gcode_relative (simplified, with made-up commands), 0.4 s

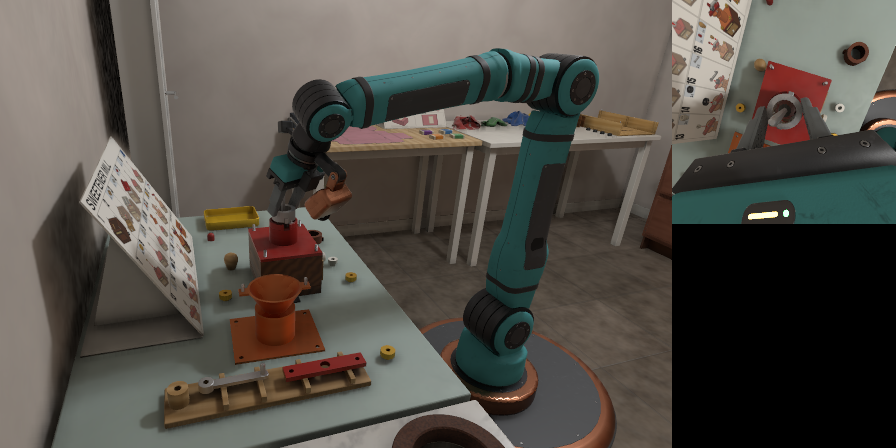R 602 -149 171, 14 -41 -90, -95 -32 0, 47. Base. Camera 957 650 506, -47 -79 -39, -87 50 4

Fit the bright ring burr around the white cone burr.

G91 G1 X-0.1 Y-0.5 Z-9.5 A0.0 B0.0 C0.0 S36.6
